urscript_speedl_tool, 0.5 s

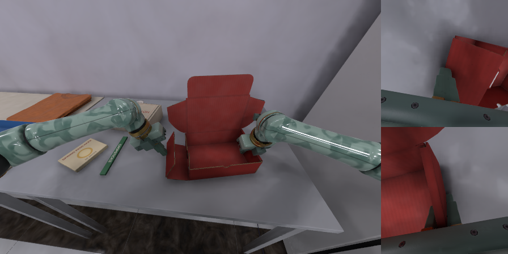R 230 424 348, -3 94 35, 99 -1 11, 9. L -103 391 314, 41 91 5, 90 -41 12, 0. Base. Head 0 40. Camera 444, 0 64 76, 100 0 0

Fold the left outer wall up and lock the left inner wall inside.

speedl(in_tool([0.000, 0.000, 0.000, 0.00, 0.00, 0.00]), a=5) # right
rq_move(255) # right
speedl(in_tool([-0.001, 0.115, -0.024, 0.15, -0.01, 0.00]), a=5) # left
rq_move(255) # left
set_base([0.000, 0.000, 0.000])
set_head([0.00, 0.00])
